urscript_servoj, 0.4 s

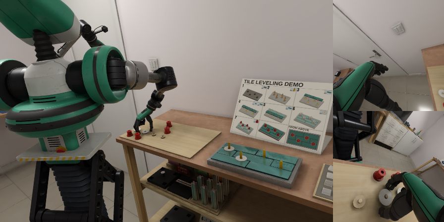R joints 74 30 -104 57 -48 67 76, 479 -133 875, -1 3 -100, -41 91 3, 55, tips 15 11 125, 24 82 126, 6 81 125, -10 40 66, -21 39 60. L joints 86 19 -50 87 48 -106 47, 547 61 1295, 0 0 -100, -100 0 0, 96, tips 15 12 123, 21 -106 124, 4 -106 125, -13 -107 122, -28 -104 102. Torso joints 375. Base. Camera -705 -555 1412, 92 21 -33, 18 -97 -13
servoj([1.2940, 0.5288, -1.8119, 1.0001, -0.8343, 1.1663, 1.3205]) # right
rq_move(109) # right
set_thumb([0.015, 0.011, 0.125]) # right
set_index([0.024, 0.082, 0.126]) # right
set_middle([0.006, 0.081, 0.125]) # right
set_ring([-0.010, 0.040, 0.066]) # right
set_little([-0.021, 0.039, 0.060]) # right
servoj([1.5006, 0.3369, -0.8708, 1.5235, 0.8315, -1.8509, 0.8246]) # left
rq_move(0) # left
set_thumb([0.015, 0.012, 0.123]) # left
set_index([0.021, -0.106, 0.124]) # left
set_middle([0.004, -0.106, 0.125]) # left
set_ring([-0.013, -0.107, 0.122]) # left
set_little([-0.028, -0.104, 0.102]) # left
set_torso([0.375])
set_base([0.000, 0.000, 0.0000])

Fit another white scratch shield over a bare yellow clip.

servoj([1.2863, 0.5274, -1.8071, 0.9919, -0.8287, 1.1668, 1.3086]) # right
rq_move(165) # right
set_thumb([0.015, 0.016, 0.125]) # right
set_index([0.024, 0.073, 0.126]) # right
set_middle([0.006, 0.074, 0.125]) # right
set_ring([-0.010, 0.040, 0.067]) # right
set_little([-0.021, 0.039, 0.059]) # right
servoj([1.5011, 0.3362, -0.8711, 1.5209, 0.8314, -1.8500, 0.8235]) # left
set_base([0.000, 0.000, 0.0003])
